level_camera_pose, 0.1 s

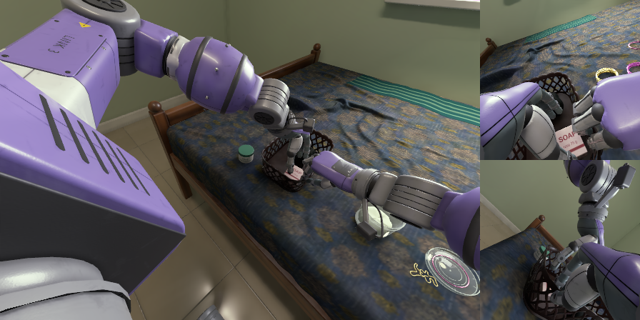R 181 386 308, -14 87 46, -60 -45 66, 0, tips 15 36 125, 22 51 126, 4 52 124, -13 54 122. L 163 377 358, 15 96 -24, -63 -9 -77, 68, tips 15 -5 125, 21 -89 126, 4 -88 126, -12 -89 122. Camera 460, 0 72 69, 100 0 0
R545597327486587546440455566000t500500500i500500500m500500500r500500500 L541594340515596476437491423068t500500500i500500500m500500500r500500500

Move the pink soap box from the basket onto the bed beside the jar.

R545597327485587547440455566000t501513496i500496499r500497499 L541602338515596477438491422068i500501500m500501500
